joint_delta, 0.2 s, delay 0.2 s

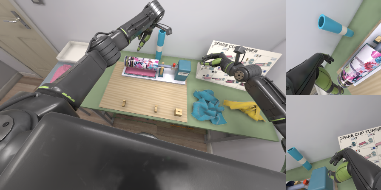R joints 43 50 -48 89 59 -31 70, 623 -217 954, 28 75 -60, 93 -36 -1, 22, tips 15 28 124, 24 65 126, 6 66 125, -10 40 66, -21 39 59. L joints 77 4 -60 39 29 -93 18, 646 174 963, -35 44 -83, -93 -8 35, 88, tips 15 5 124, 23 -98 125, 6 -98 125, -10 -40 66, -21 -39 59. Torso joints 450. Base. Head 14 62. Camera 87 14 1400, 46 12 -88, 25 -97 0

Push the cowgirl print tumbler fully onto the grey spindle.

done
